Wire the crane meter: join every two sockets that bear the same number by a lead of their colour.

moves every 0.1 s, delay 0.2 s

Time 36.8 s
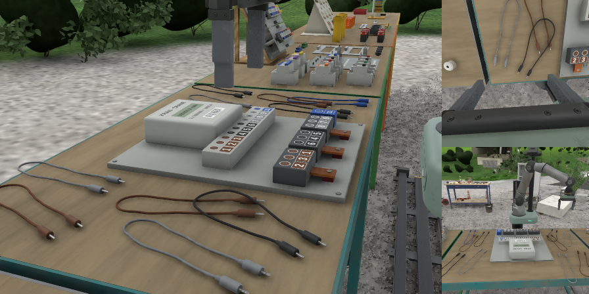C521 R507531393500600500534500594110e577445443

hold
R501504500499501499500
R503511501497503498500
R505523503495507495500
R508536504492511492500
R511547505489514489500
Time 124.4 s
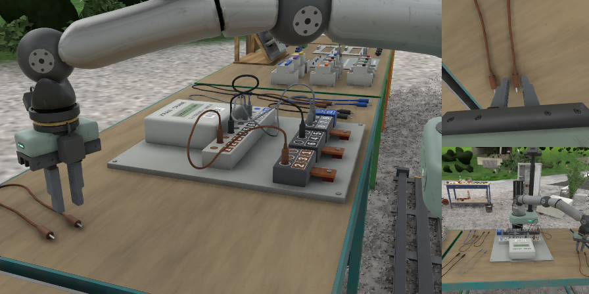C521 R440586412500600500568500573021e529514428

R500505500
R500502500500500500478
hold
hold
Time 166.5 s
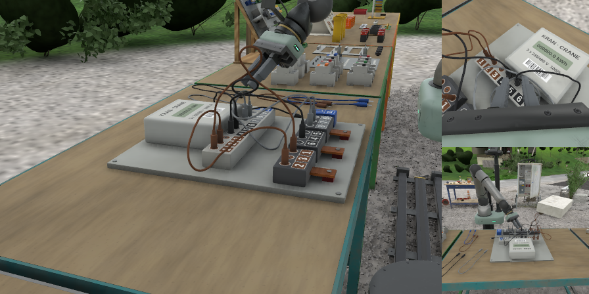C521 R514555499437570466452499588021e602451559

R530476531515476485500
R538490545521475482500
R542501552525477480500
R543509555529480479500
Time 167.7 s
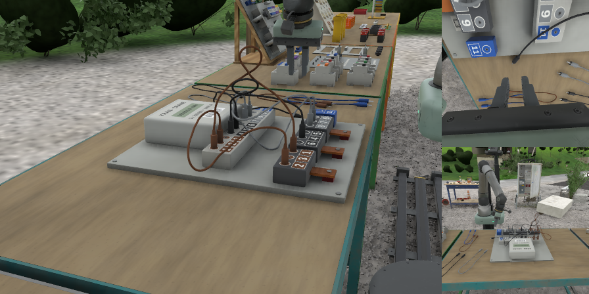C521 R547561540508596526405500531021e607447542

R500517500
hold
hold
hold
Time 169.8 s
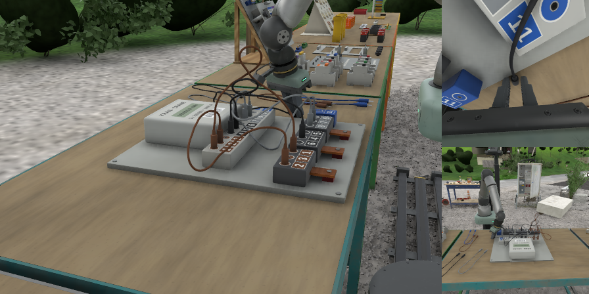C521 R548589546528593524435500576018e586462541

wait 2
R500497501
R500491501
R500479500
R500467500500500501500
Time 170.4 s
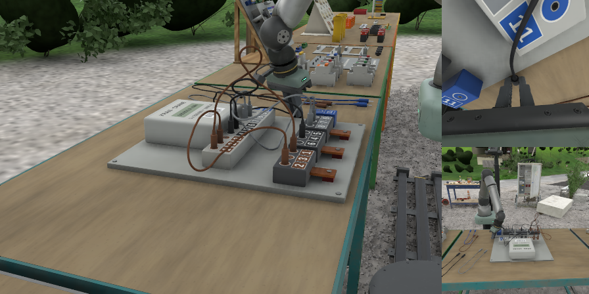C521 R549589546528593524435500576011e586462541

R500455500501501501500
R500448500503502501500
R499444500505504503500
R499443499508506506500
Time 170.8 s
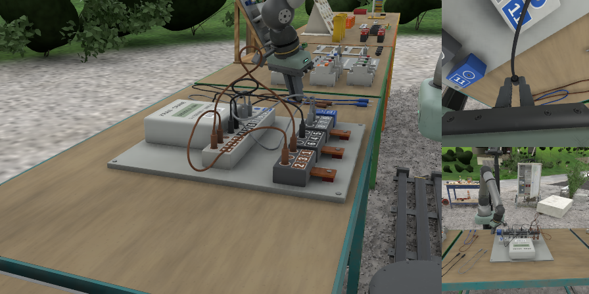C521 R549575546527593525436498577011e595455542

R498446494512509511500
R498451488515513516500
R498462477515515521500
R497474466514515525500
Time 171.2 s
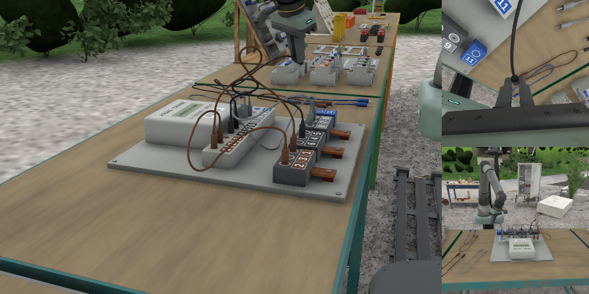C521 R548550545520592533444483581011e610445539

R496486458510514527500
R496494453505513529500
R496498449500512531500
R496499445496511532500
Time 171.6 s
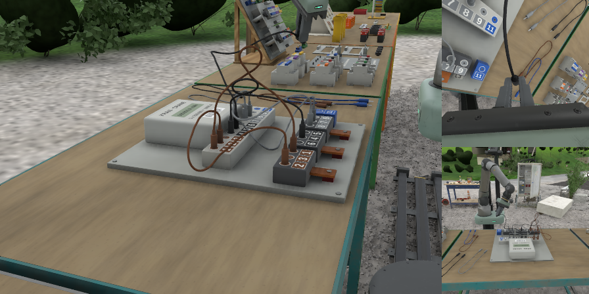C521 R547538534499588548471454584011e622440532

R497501444491510531500
R497505446486508530500
R497512454483507527500
R497520462482506523500
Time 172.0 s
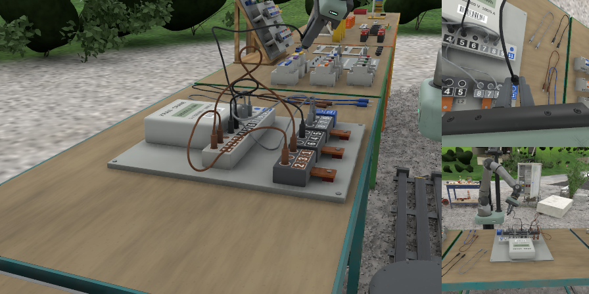C521 R546537507464580547514454588011e627440526

R497531473484504517500
R498540483487502513500
R499548492490501508500
R500550497494501505500
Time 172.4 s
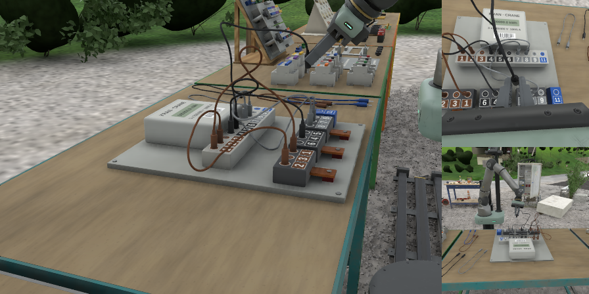C521 R545546490440574532532486594011e627441519

R499544499497501503500
R500535500498501501500
R500522500
R500511500
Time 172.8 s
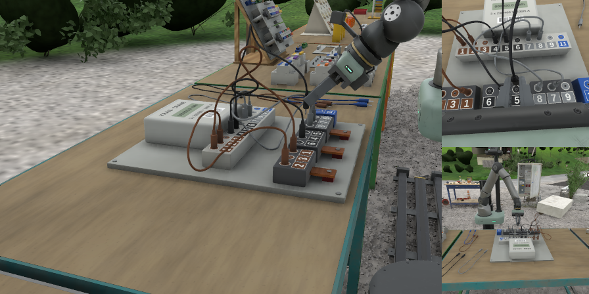C521 R545566488434571525534498594011e618449508

R500504500
hold
hold
hold
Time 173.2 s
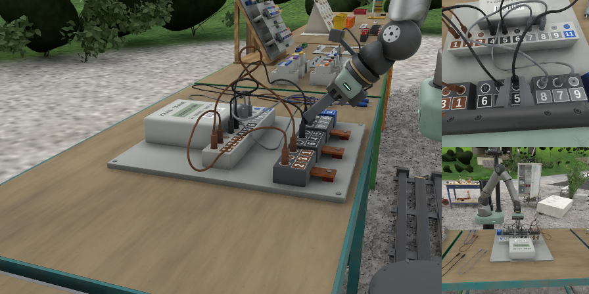C521 R545573488434571525535500594011e614452504

hold
hold
hold
hold
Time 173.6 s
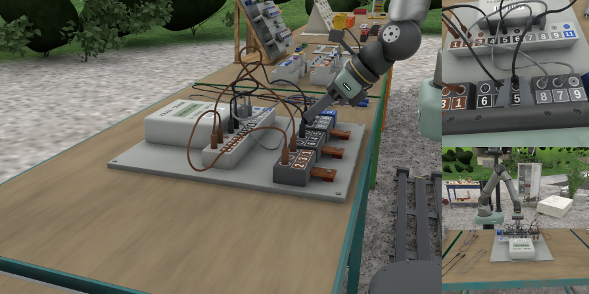C521 R545573488434571525535500594011e614452504

hold
R501501500499500501500
R501503499
R501504500
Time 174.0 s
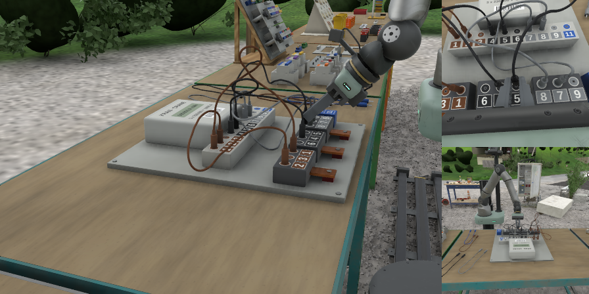C521 R545573488434571525535500594011e614452504

R500505500
R500506500
R500506500
R500506500
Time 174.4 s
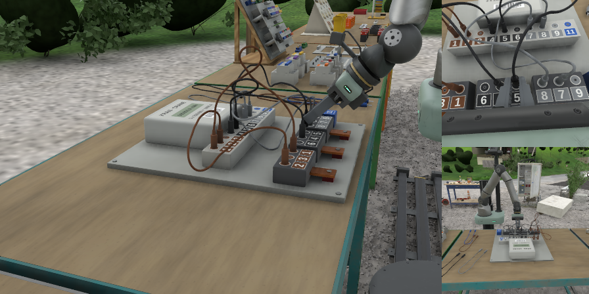C521 R545575488434571524535501594011e614453503

hold
hold
hold
hold
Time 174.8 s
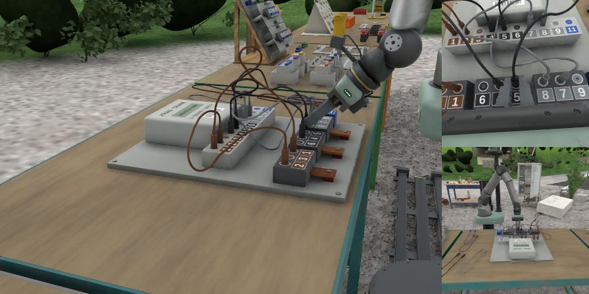C521 R545576488433570524535501594011e613454502

hold
hold
hold
hold
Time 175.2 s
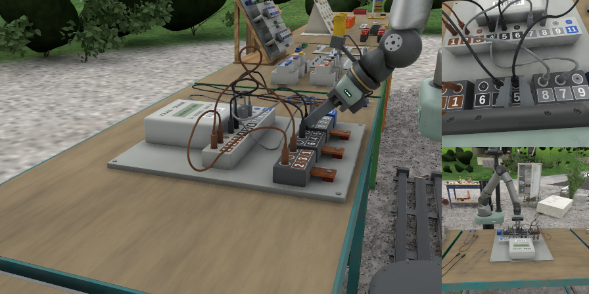C521 R545576488433570524535501594011e613454502

R500505500
R500508500499500499500
R500511500
R500513500
R500511500
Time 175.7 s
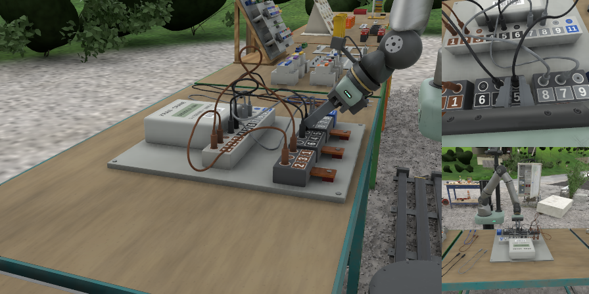C521 R545577488433570524535501594011e612454502

R500509500499499498500
R500506500
R500503500
R500502500
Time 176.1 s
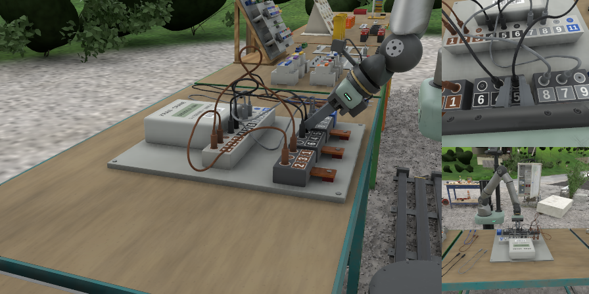C521 R545578488432570524535501594011e612455501

hold
hold
R500500500500500500500
hold
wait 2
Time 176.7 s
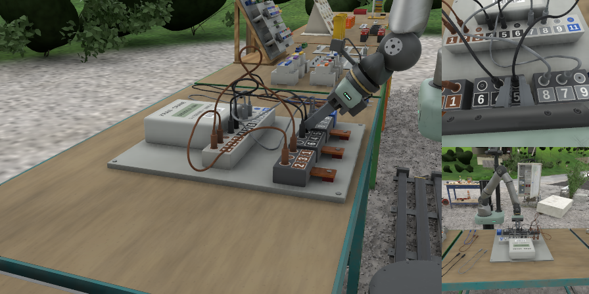C521 R545578488433570524534501594011e612455502

R500500500500500500510
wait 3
R501499499
R503498498
R505493498499500499500
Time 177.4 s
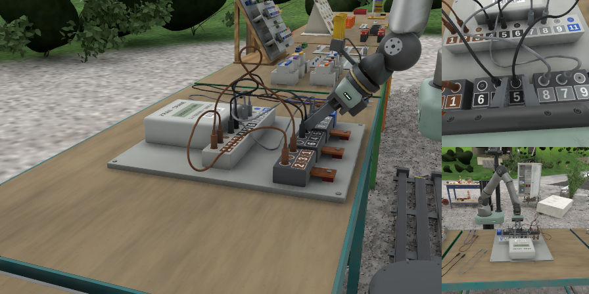C521 R545578488433570524534501594021e612455502

R508484497
R509473497501501499500
R509460497
R508451499502502499500
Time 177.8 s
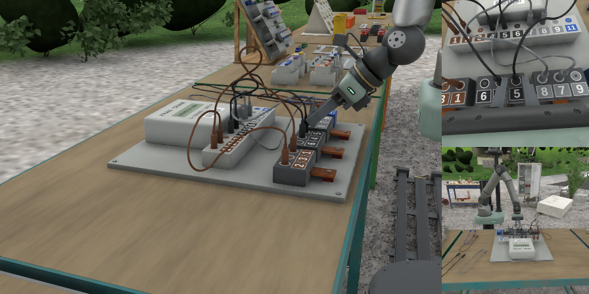C521 R547574487434571523534502594021e615452504

R508447503504504497500
R507451510507506493500
R508460522510509489500
R508473534511511486500
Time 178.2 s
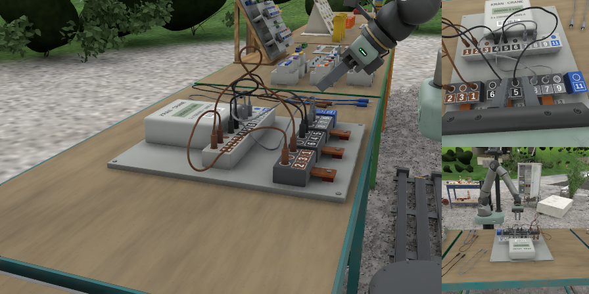C521 R551556486435571527537499593021e626443516

R508489543510511484500
R507501550508511482500
R507509554506511480500
R507514557503510479500
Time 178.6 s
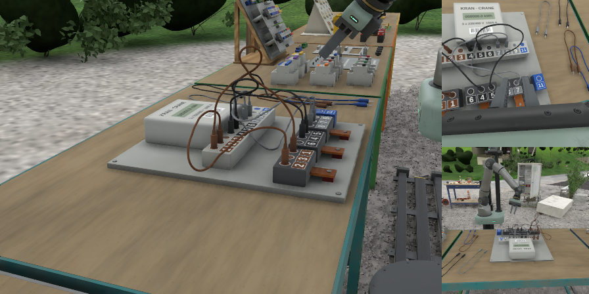C521 R555541500457577547548475584021e630440523

R507516556500510479500
R508515555497509479500
R507514554493508479500
R507514552490508480500
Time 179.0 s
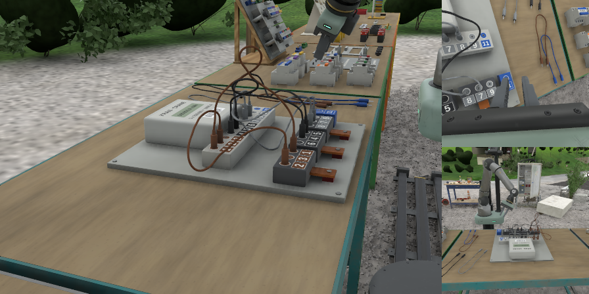C521 R557546525490582556549456575021e624441527

R506514550489507482500
R506514548487506484500
R505513549484506486500
R504515549481505488500
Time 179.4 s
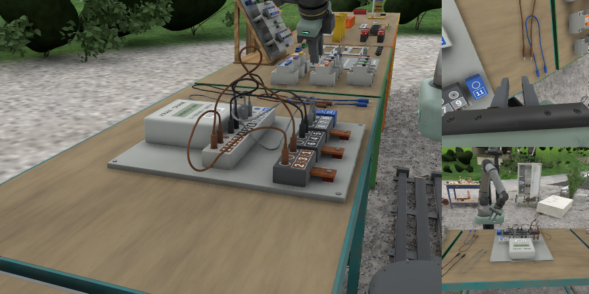C521 R560553548522587544544451575021e615443535

R505518548479505490500
R505522543478505492500
R505530533478504494500
R505536522479503497500
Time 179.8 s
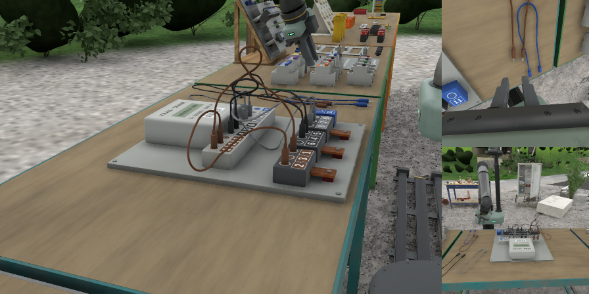C521 R561559570543589516542465584021e604448548

R505537511481503500500
R504533503485503501500
R502524499490502501500
R501514498493501500500
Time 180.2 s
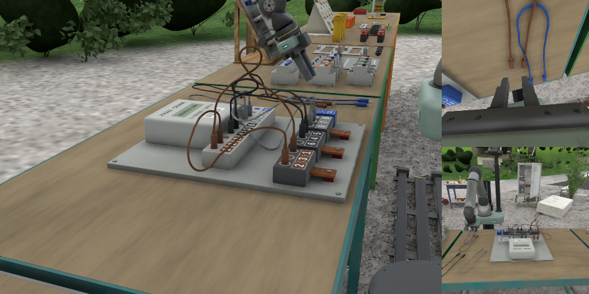C521 R564574580549586485545490589021e593459565

R501506499
hold
hold
hold
